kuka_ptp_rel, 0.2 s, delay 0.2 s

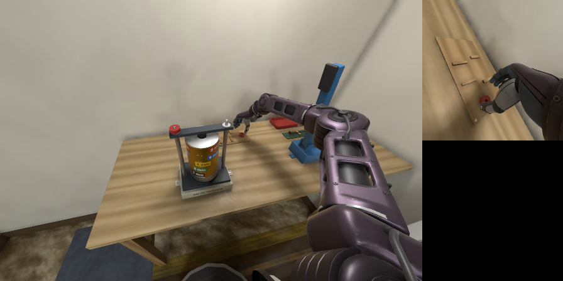R joints 96 55 -112 59 119 -44 -28, 613 -367 66, -1 1 -100, 93 37 0, 47, tips 12 10 104, 18 69 105, 4 69 106, -10 69 102, -24 71 92. Torso joints 573. Base. Head -20 42. Camera 130 -32 501, 70 -25 -67, -34 -94 0

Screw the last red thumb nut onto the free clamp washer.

PTP_REL {A1 -0.96, A2 -0.54, A3 0.67, A4 -1.48, A5 0.60, A6 -0.17, A7 -1.18}
GRIP(46.7)
